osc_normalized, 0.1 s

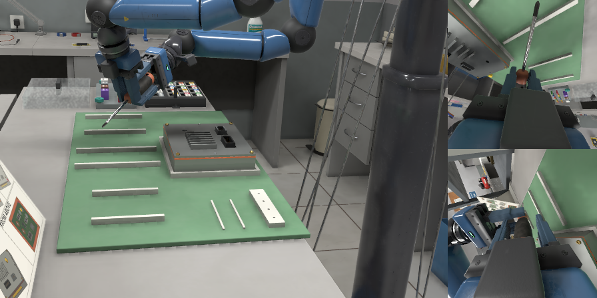R 564 -89 1011, 58 69 -42, -27 -33 -91, 56. L 581 -67 1003, -25 -30 -92, 76 -65 1, 26. Base. Camera 641 1238 1342, -21 -92 -34, -98 21 5

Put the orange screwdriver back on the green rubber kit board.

[0.001, 0.000, 0.002, 0.000, 0.000, 0.000, -0.18, 0.000, 0.000, 0.000, 0.000, 0.000, 0.000, 1.00, 0.000, 0.000, 0.000]
